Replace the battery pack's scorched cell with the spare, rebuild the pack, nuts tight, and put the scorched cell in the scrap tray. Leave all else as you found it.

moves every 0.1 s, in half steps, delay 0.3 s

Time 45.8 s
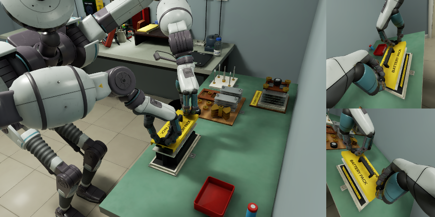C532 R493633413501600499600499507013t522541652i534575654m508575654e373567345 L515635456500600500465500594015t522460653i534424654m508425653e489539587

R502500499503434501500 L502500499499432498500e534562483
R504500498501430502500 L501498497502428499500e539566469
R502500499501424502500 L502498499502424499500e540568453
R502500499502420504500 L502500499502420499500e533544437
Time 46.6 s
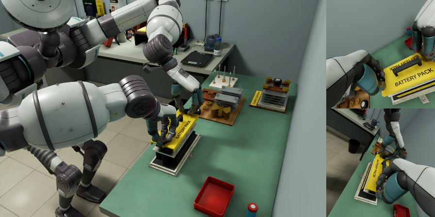C532 R494633413502600499554500584013t522541652i534575654m508575654e378579345 L515635456500600499405500530015t522460653i534424654m508425653e499555578

R503500503497394503500 L502500499503394501500e496482388
R502498504497396503500e599488559 L500498500504396500500e494490399
R502500504497400503500e588482559 L500500500503400503500e488484409
R502498504497408503500t501516495i498491497m500492497 L500500500503408503500t502483494i499509497m500507497e483476422
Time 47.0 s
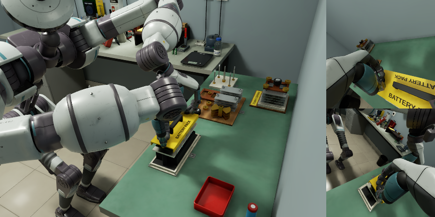C532 R494633413502600500488500599013t522541652i534575654m508575654e396584351 L515635455500600498408499461015t521460653i534424654m508424654e500552557

R501498502497422503500t500506498i499497499m500497499e558484546 L500498500503424501500t501493498i499503499m500503499e481474438
R501500502497440503500t500499500i500501500m500500499e542478536 L498498501503440501500t500501500i500499500m499500500e479468453
R501498502497460503500m500501500 L500498500501460502500m500499500
R499498503496476502500t500499500 L500498500501476502500i500499500e493490484
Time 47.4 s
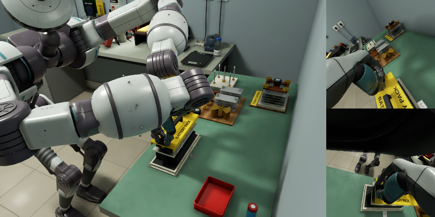C532 R494633413502600501427501569013t521541652i534575654m508575654e412583362 L516635455501600498454499411015t520460653i534424654m509424654e498548539

R499498503498494501500i500501500m500501500 L500500500501494502500t501500500i500499500m500499500
R500496500498508501500t500498500i500502500m500503500 L497498499500508500500t501502500i500497500m500497500
R500496500500526500500t500494500i500507500m500508500 L498496501500526500500t501505500i500494500m500494500
R498496501500542500500t500493501m500508500e478500481 L498494501500542500500t501506500m500494500
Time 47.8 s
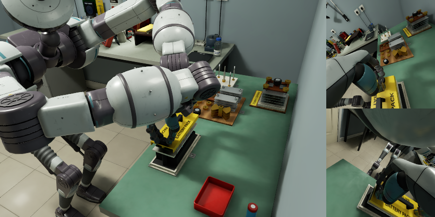C532 R494633413501600500409501543017t522539653i534577655m508577655e418580367 L516634455501600499485499401019t520463653i534423654m508422654e495545533

R497496499500562500500m501505500 L500496500500562500500t501504500m501497500
R499496498500580500500t500498500i499501500m501501500e444500459 L498498501500580500500
R499496498502592499500e428494451 L498496501500592500500
R497496499502600499500m500499500 L496494502500600500500e506498583
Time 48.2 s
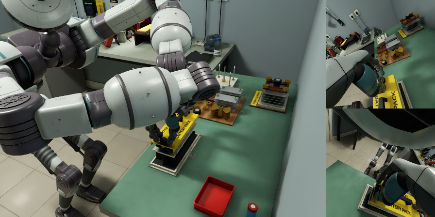C532 R494632413501600499417501556029t522534653i534583655m508584655e416580365 L516634455501600499470500405029t521467653i534418654m508417654e495543535

R496496500502604499500 L497498503499602498500e521538607
R497498499502606499500 L499498503497604499500e527566619
R500498500503604497500 L502500504498604501500e527584633
R500498500503604497500 L502498504498602501500
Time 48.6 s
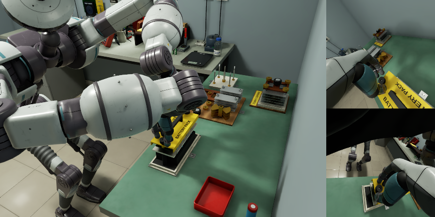C532 R494632413500600498464502593032t522532653i533584655m509585654e403579356 L515633455500600500420500440031t521468653i534417654m509416654e495541547

R498498501503596497500 L502500505497594499500
R498498501501586497500e431460483 L502500504497586499500e491536596
R498498501501580497500 L501500502498580501500
R498498501501574497500e458446499 L503500501498574501500e488528571
